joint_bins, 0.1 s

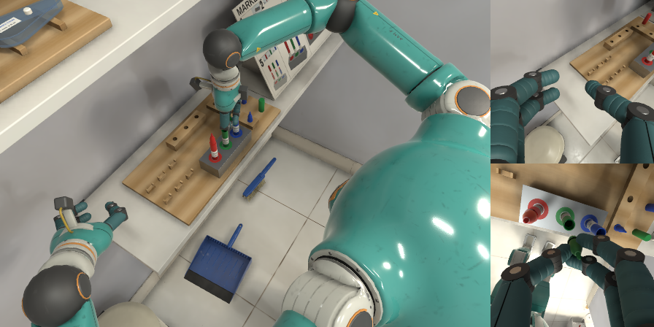R joints 128 38 -75 91 -82 99 -39, 491 6 159, 10 -11 -99, 49 -86 15, 0, tips 0 -8 144, 12 13 147, -12 -1 142. L joints -8 83 56 121 -77 56 -98, 474 372 223, 70 -43 -57, -54 -84 -2, 29, tips 0 24 145, 12 -23 146, -12 -22 146. Torso joints 378. Base. Camera 64 391 790, 40 -41 -82, -73 -69 -2

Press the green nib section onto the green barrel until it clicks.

128 128 128 128 128 128 128 0 128 128 128 128 128 128 128 128 128 128 128 128 128 128 128 128 59 128 128 128 128 128 128 128 128 128 128 128 128 128
